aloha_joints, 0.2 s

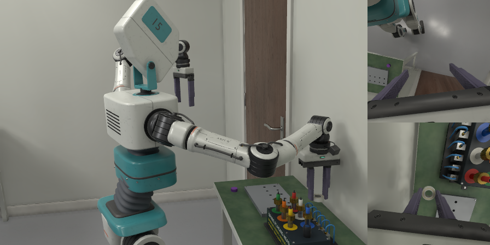R joints 65 53 -54 74 -109 100 127, 529 -422 75, 0 0 -100, -93 38 0, 40. L joints -21 133 50 107 134 -95 46, 360 255 343, 0 0 -100, 0 100 0, 128. Torso joints 385. Base. Camera -417 -1294 652, 43 87 -23, 89 -45 -5
[-0.370, 2.316, 0.872, 1.874, 2.337, -1.660, 0.802, 1.00, 1.135, 0.921, -0.940, 1.291, -1.903, 1.752, 2.215, 0.32, 0.385, 0.000, 0.000, 0.000]

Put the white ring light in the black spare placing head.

[-0.370, 2.317, 0.873, 1.874, 2.338, -1.660, 0.803, 1.00, 1.156, 1.009, -0.906, 1.371, -1.852, 1.823, 2.212, 0.27, 0.385, 0.000, 0.000, 0.000]
